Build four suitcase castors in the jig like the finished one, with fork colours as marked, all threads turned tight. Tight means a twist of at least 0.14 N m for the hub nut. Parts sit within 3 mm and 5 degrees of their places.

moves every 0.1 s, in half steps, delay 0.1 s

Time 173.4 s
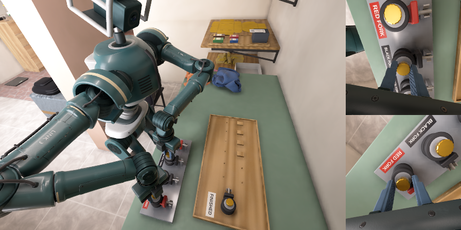C543 R476661306500600500565500576035e411577277 L488661350502600501573499432024e529592410

R500500500500386500500 L502502501500612500500
R500500500500386500500 L500502500502610501500
R500500500500386500500 L500502500502610501500
R500500500500386500500 L500502500500612500500
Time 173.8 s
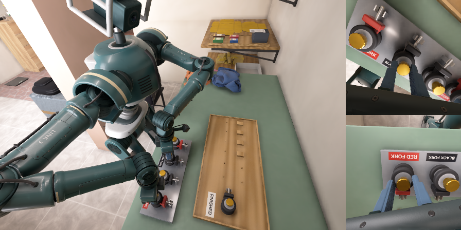C543 R475661306500600500490500599035e411577277 L488661350501600501502501400024e529590409

R500500500500386500500 L500502500500612500500
R500500500500384500500 L500502500500612500500
R500500500500386500500 L500502500500612500500
R500500500500386500500e500506500 L500502500500612500500
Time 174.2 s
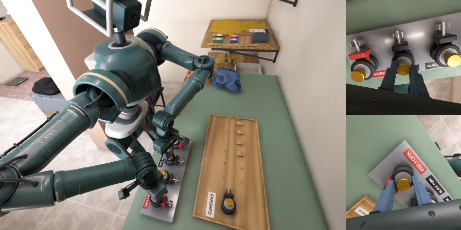C543 R475661306500600500420500560035e412576277 L488661350501600501430501428024e528588409

R501500498500386500500 L500502500500612500500
R501500498500384500500 L500502500500610500500
R500500500500386500500 L500502500500598500500
R500500500500386500500 L500502500500580500500
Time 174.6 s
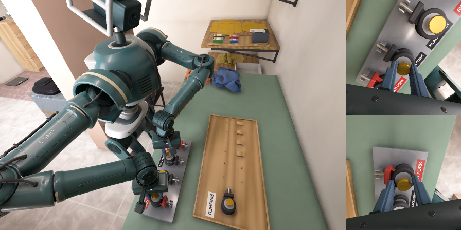C543 R475661306500600500401500483035e411577277 L488661350501600500400501500024e528587409

R500500500500386500500 L500502500500548500500
R500500500500388500500 L500502500500520500500
R500500500500400500500
R500500500500418500500
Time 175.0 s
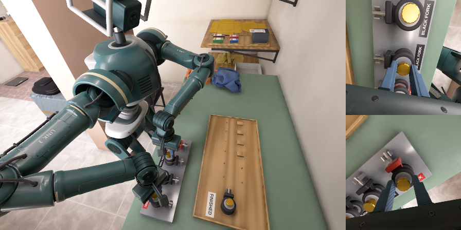C543 R475661306501600500444500417035e412576277 L488661350501600500407501537024e528586408

R500500500500452500500
R500500500500482500500
hold
hold
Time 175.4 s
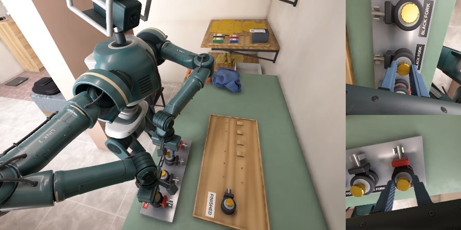C543 R475661306500600500480500402035e412576277 L488661350501600500407501538024e528586408

R500500500500516500477 L500502500500482500510
R500500500500536500500 L500502500500462500500
R500500500500568500500 L500502500500432500500e501512503
R500500500500596500500 L500500500500406500500
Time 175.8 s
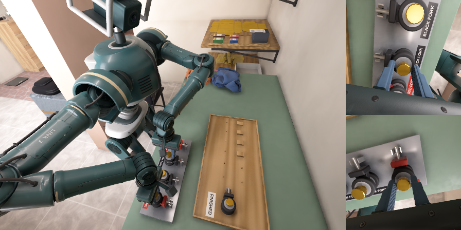C543 R475661306501600500469500405026e412576277 L488661350501600500403501526034e528586409

R500500500500610500500 L500500500500392500500
R500500500500614500500 L501498498500388500500
R500500500500614500500e500508500 L500500500500388500500
R500500500500614500500 L500500500500390500500
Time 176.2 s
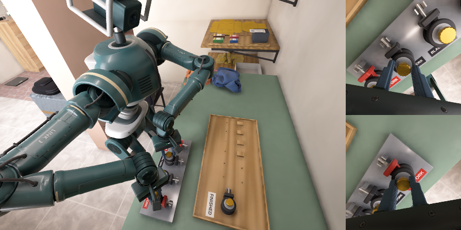C543 R475661306501600500413500450025e412576277 L488661350501600500410501456034e529588409

R500500500500614500500 L500500500500390500500
R500500500500616500500 L500500500500388500500
R500500500500616500500 L500500500500388500500
R500500500500614500500 L500500500500388500500
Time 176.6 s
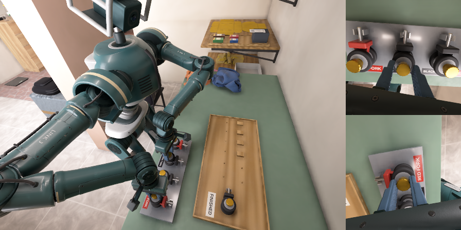C543 R475661306500600499404500529025e412577277 L488661350501600501469501405034e529589409

R500500500500614500500 L500500500500390500500
R500500500500614500500 L500500500500390500500
R500502500500614500500 L500500500500388500500e499516502
R500502500500614500500 L500500500500388500500
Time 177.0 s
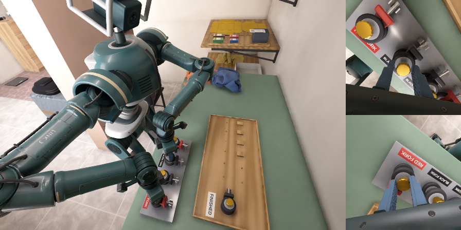C543 R475661306500600500465500594025e412577277 L488661350501600501554500416034e529592410

R500502500500616500500 L500500500500388500500
R500502500500616500500 L500500500500390500500
R500502500500614500500 L500500500500390500500
R500502500500614500500 L500500500500388500500
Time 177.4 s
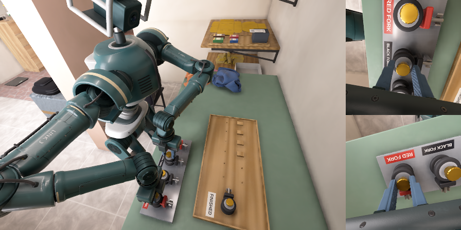C543 R475661306500600500536500593025e412577277 L488661350501600501596499471034e529594410

R500502500500614500500e500506500 L500500500500388500500
R500502500500614500500 L500500500501390498500
R500502500500614500500 L500500500501390498500
R500502500500614500500 L499500497500390500500e496520503
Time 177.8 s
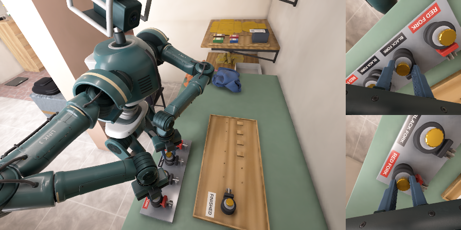C543 R475661306500600500592500538025e411577277 L488661350501600501588498548034e529597411

R500502500500616500500 L500500500500402500500
R501502498500612500500 L500500500500422500477
R501502498500600500500 L500500500500466500500
R500502500500580500510 L500500500500516500500
